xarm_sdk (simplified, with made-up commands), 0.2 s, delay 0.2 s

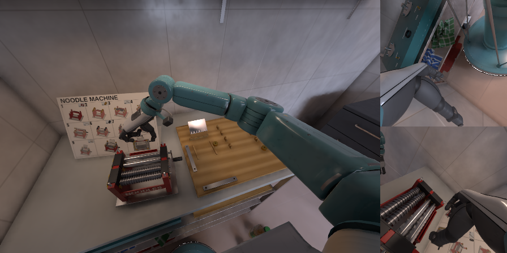R 497 58 995, 5 2 -100, 7 100 3, 39, tips 15 6 123, 16 76 108, 6 44 74. L 25 336 610, -38 27 -89, -88 21 43, 96, tips 15 12 123, 21 -106 124, 4 -106 125. Base. Head -17 43. Camera 150 -25 1360, 69 -22 -69, -30 -95 0
right.set_servo_cartesian([497.3, 58.2, 995.3, 178.6, 2.8, 175.6])
right.set_gripper_position(347)
right.move_thumb(15.4, 5.6, 122.8)
right.move_index(16.4, 75.5, 108.0)
right.move_middle(6.3, 43.9, 74.0)
left.set_servo_cartesian([25.1, 336.5, 609.8, 153.9, 9.0, -107.7])
left.set_gripper_position(850)
left.move_thumb(15.2, 12.0, 123.1)
left.move_index(21.2, -105.7, 124.2)
left.move_middle(4.1, -106.2, 125.3)
base.move(0.0, 0.0, 0.0)
head.move(-17.3, 43.5)

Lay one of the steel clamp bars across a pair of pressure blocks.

right.set_servo_cartesian([500.9, -41.7, 993.9, 179.3, 1.5, 177.8])
right.set_gripper_position(158)
right.move_thumb(16.9, 24.1, 106.4)
right.move_index(17.6, 67.3, 107.7)
right.move_middle(6.2, 43.9, 73.9)
left.set_servo_cartesian([25.2, 336.4, 609.9, 153.9, 9.0, -107.7])
left.move_thumb(15.1, 12.0, 123.1)
